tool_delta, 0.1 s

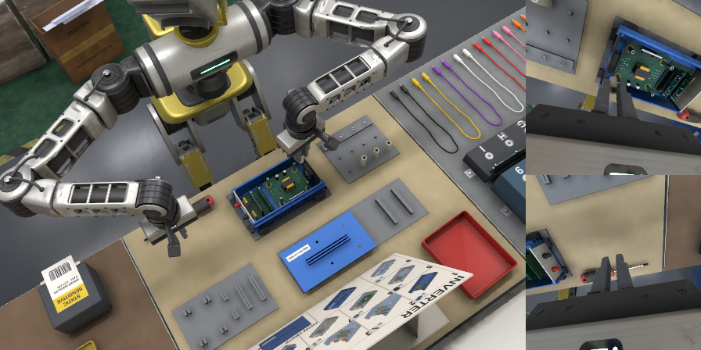R -263 1036 388, 0 100 0, -85 0 -53, 11. L 23 1052 601, 0 100 1, -77 0 -64, 13. Base. Camera 1155, -6 89 46, 100 7 0

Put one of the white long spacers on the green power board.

R500500500 L490512505499500500488 B500500500
